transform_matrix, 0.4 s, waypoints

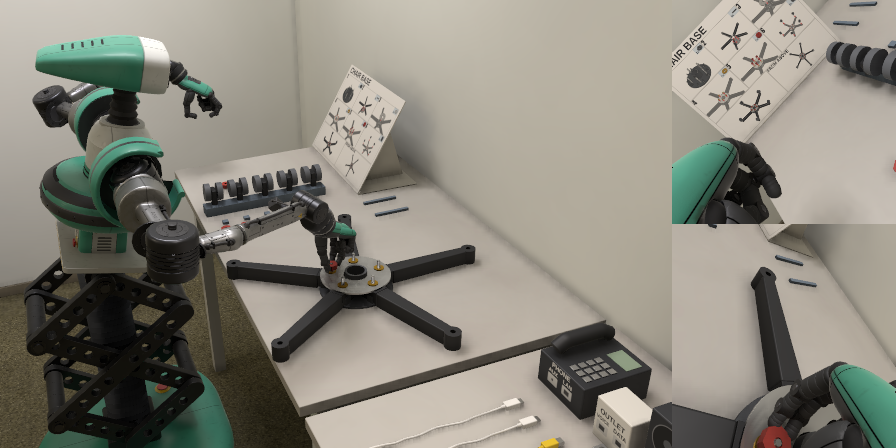R 468 -314 64, 0 0 -100, 78 62 0, 21, tips 15 29 124, 24 65 126, 6 64 125, -10 41 58, -21 40 52. L 356 462 182, 1 1 -100, -97 26 -1, 21, tips 17 -22 107, 17 -72 108, 7 -44 75, -9 -40 66, -22 -39 60. Base. Camera -54 -1736 954, 31 83 -46, 93 -37 -3
right matrix: -0.625 0.781 0.001 0.468 0.781 0.625 0.000 -0.314 0.000 0.001 -1.000 0.064; gripper: 0.021; thumb: 0.015 0.029 0.124; index: 0.024 0.065 0.126; middle: 0.006 0.064 0.125; ring: -0.010 0.041 0.058; little: -0.021 0.040 0.052
left matrix: -0.256 -0.966 0.014 0.356 -0.966 0.257 0.009 0.462 -0.012 -0.011 -1.000 0.182; gripper: 0.021; thumb: 0.017 -0.022 0.107; index: 0.017 -0.072 0.108; middle: 0.007 -0.044 0.075; ring: -0.009 -0.040 0.066; little: -0.022 -0.039 0.060
base: 0.000 0.000 0.000

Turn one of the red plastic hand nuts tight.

right matrix: 0.066 0.998 0.015 0.469 0.998 -0.066 0.003 -0.313 0.004 0.015 -1.000 0.068; gripper: 0.006; thumb: 0.018 0.054 0.115; index: 0.022 0.052 0.121; middle: 0.005 0.055 0.121; ring: -0.010 0.042 0.056; little: -0.021 0.042 0.051
left matrix: -0.256 -0.966 0.014 0.356 -0.967 0.256 0.009 0.462 -0.012 -0.011 -1.000 0.182; thumb: 0.016 -0.022 0.107; index: 0.017 -0.071 0.108; middle: 0.006 -0.044 0.075; ring: -0.010 -0.040 0.065; little: -0.021 -0.039 0.059
